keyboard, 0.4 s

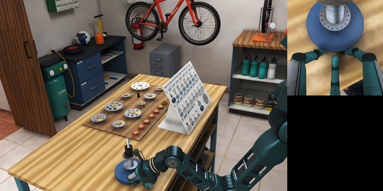R -58 837 845, -24 90 35, 97 21 12, 42, tips 0 -40 152, 34 20 152, 7 -4 137. Base. Camera 849, -3 45 89, 100 7 0

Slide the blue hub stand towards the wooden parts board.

> a6 w8
